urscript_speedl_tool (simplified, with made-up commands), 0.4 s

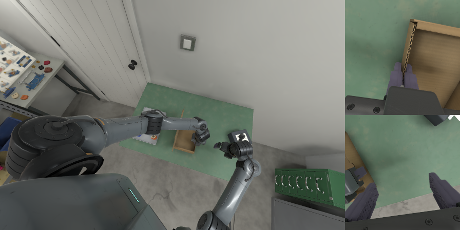R 313 800 101, -3 100 9, 88 7 -47, 94. L 176 939 181, 0 100 0, -96 0 28, 7. Base. Camera 986, 0 92 39, 100 0 0

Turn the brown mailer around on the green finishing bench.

right: speedl(in_tool([0.000, 0.000, 0.000, 0.00, 0.00, 0.00]), a=5)
right: rq_move(0)
left: speedl(in_tool([0.049, 0.029, -0.002, 0.00, -0.01, 0.73]), a=5)
left: rq_move(255)
set_base([0.000, 0.000, 0.000])
